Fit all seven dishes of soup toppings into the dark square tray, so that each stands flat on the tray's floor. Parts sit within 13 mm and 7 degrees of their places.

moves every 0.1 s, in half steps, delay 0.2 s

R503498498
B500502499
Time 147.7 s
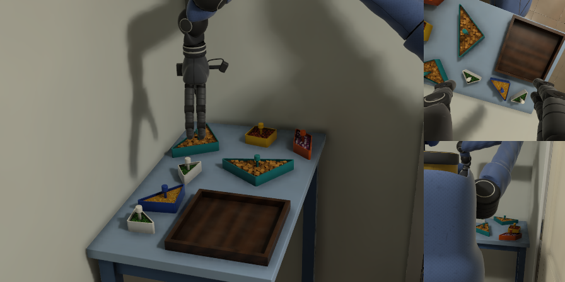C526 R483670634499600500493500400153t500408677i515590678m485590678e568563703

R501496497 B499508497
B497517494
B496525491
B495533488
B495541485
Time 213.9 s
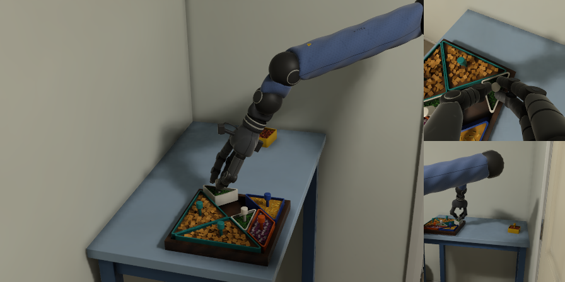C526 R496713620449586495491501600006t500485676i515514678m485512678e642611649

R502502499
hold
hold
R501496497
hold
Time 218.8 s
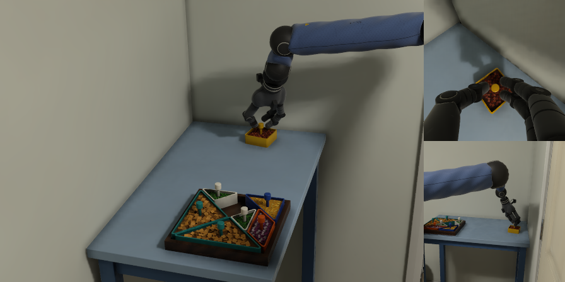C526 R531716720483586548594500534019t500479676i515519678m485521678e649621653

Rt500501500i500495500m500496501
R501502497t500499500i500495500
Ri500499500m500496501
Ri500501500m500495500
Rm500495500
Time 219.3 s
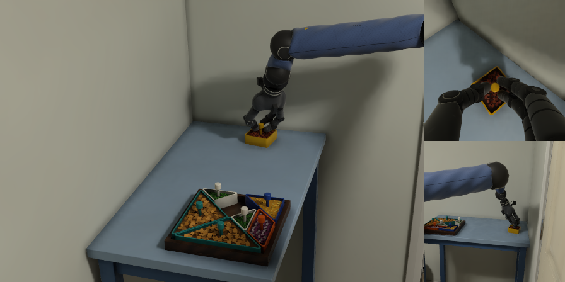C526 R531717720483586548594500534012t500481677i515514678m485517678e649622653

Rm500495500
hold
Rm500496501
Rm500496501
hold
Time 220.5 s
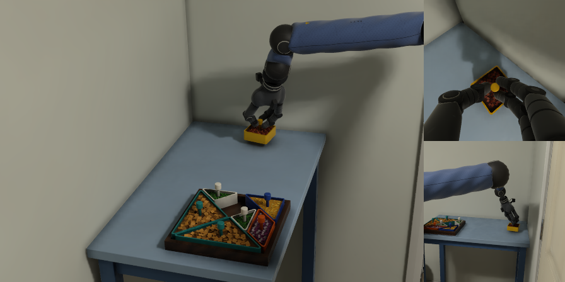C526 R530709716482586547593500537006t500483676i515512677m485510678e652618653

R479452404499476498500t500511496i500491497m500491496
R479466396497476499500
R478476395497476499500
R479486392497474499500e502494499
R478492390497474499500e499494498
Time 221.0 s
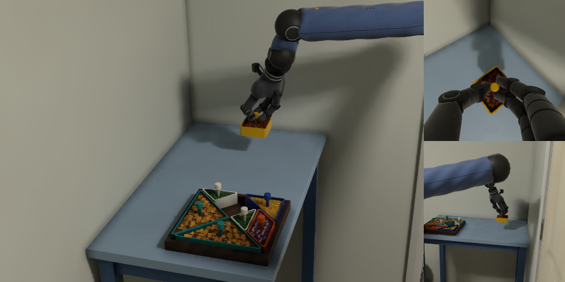C526 R525696691473586542584500555006t500482676i515512678m485509677e656613652

R478494390497474499500e495498499
R479496392499474498500e490500499
R478496390499474498500e487498498
R478496390497474499500e485496497
R478496390497472499500e485498497
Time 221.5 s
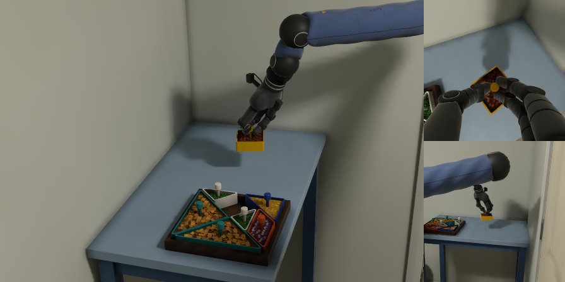C526 R519695666465587535570499571006t500482676i515512678m485509677e656611652

R479496392497472499500e479496496
R479498392497474499500e476496495
R476496391497474499500e471494494
R479496392499474498500e471496494
R480498394499474498500e467494491
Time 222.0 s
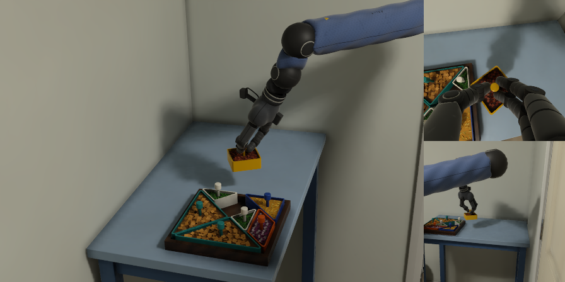C526 R513695637459587525551499586006t500482676i515512678m485509677e650609650

R479504396497476499500e464496491
R482516413497480499500e469504495
R489528437498484501500e476514498
R494536466
R500532488500496500500
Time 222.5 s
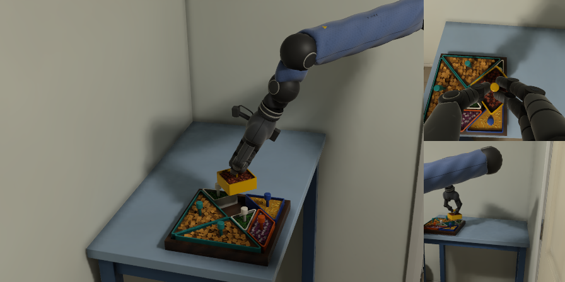C526 R507698608455588515530499595006t500482676i515512678m485509677e639607647

R502522496
R501510497
hold
hold
hold
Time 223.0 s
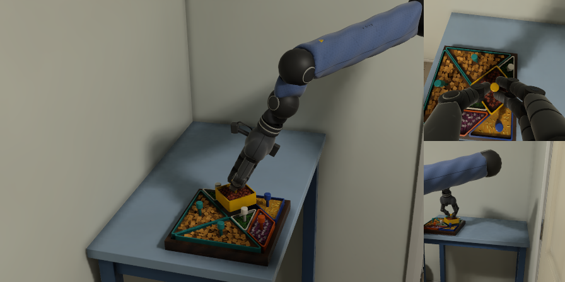C526 R507705605455588513527499596006t500482676i515512678m485509677e637609648

hold
hold
R502496499
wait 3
R502498496499500503500
R502500496
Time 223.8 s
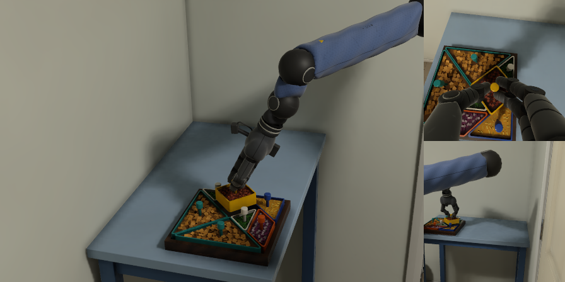C526 R507705606455588513527499596006t500482676i515512678m485509677e637610648

R502502496
R501502495499498503500
R501508495
R503514498500500500500
R502520499
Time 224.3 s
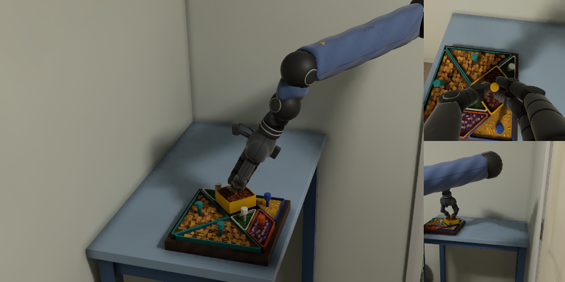C526 R507707605453587512526501597006t500482676i515512678m485509677e639612649

R501522497
R501520497
R502518496
R502512496
R501506497
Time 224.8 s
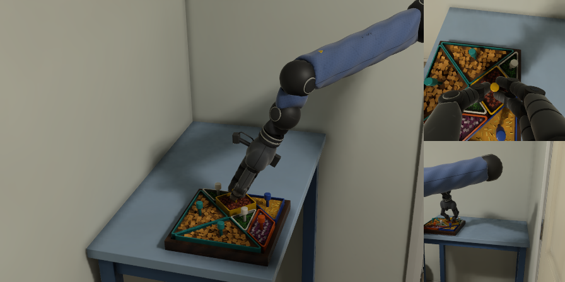C526 R507713605453587512526500596006t500482676i515512678m485509677e638614649

R501500497
R502498499
hold
hold
hold
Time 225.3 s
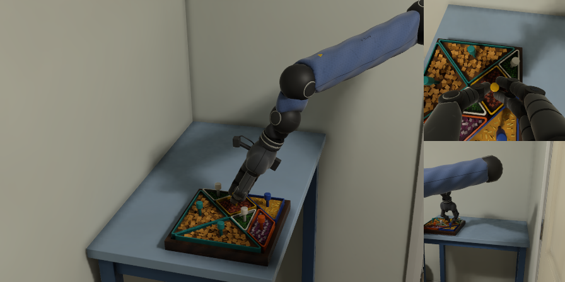C526 R507715605453587512526500596006t500482676i515512678m485509677e638615649

R501498497t500505498i500495498m500496498e503500501
Rt500501500i500499500m500499500e503500501
R501498497t500498500i500502500m500502500
Rt500497500i500503500m500503500
Rt500496500i500504500m500504500
R502496496t500494500i500509500m500511500
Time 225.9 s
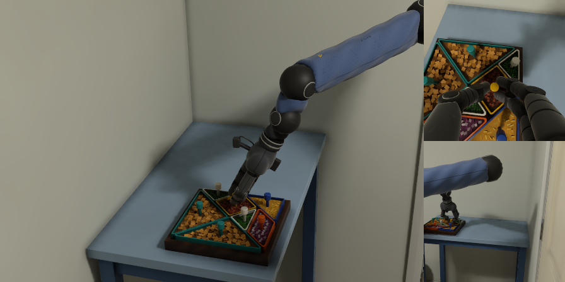C526 R507715606453587512526501596010t500480677i515514678m485511678e637615649

Rt500496500
Rt500499500i500506500
R501486497t500499500i500504500m500506500
R502466496t500499500
R506444494i500502500
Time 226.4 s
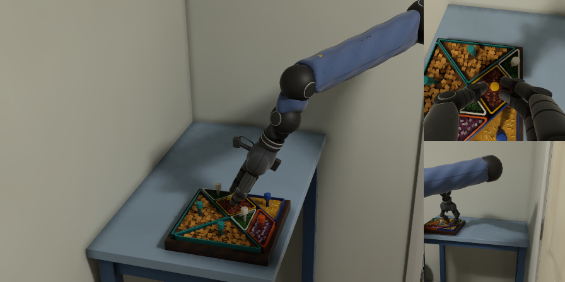C526 R507715605453587512526500596025t500475677i515522678m485522678e638615649

R513424490e520470498
R524410486e526462497
R537402476e533462497
R547408470e538468498
R557420467e541472499
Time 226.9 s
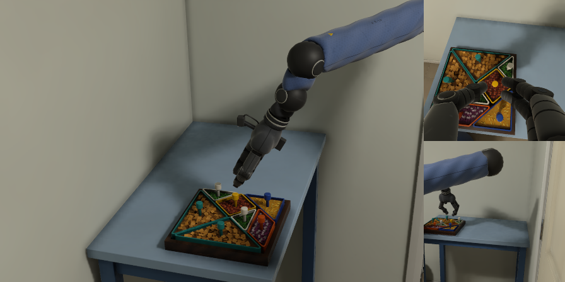C526 R511697603453587512526501596028t500474677i515524678m485525678e642608648

R559434466e539478500
R555450468e536484502
R547466473
R532476479
R520486486
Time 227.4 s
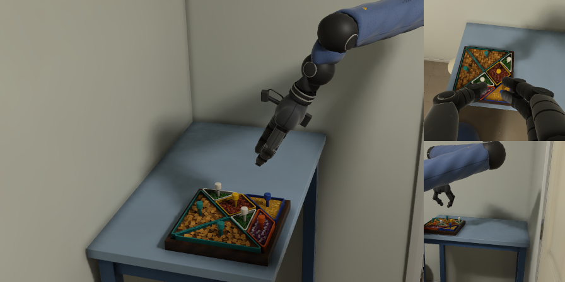C526 R525680596452587512526501596028t500474677i515524678m485525678e652600648

R509492492
hold
hold
hold
hold
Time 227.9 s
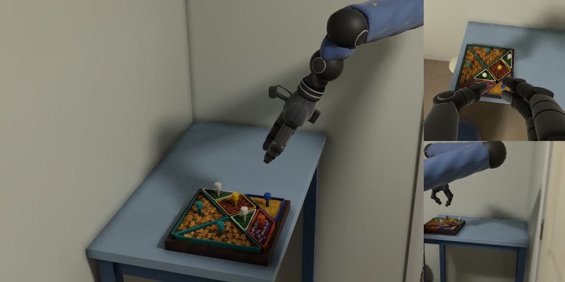C526 R529677594453587512526501596028t500474677i515524678m485525678e654599648

hold
hold
hold
hold
hold
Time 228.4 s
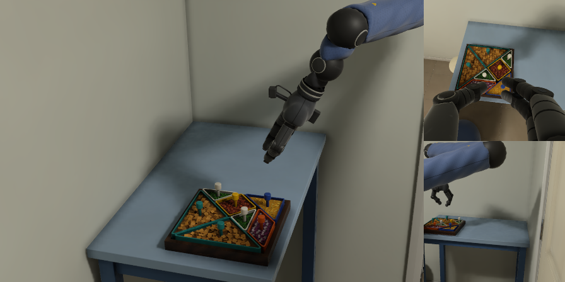C526 R529677594453587512526501596028t500474677i515524678m485525678e654599648

done
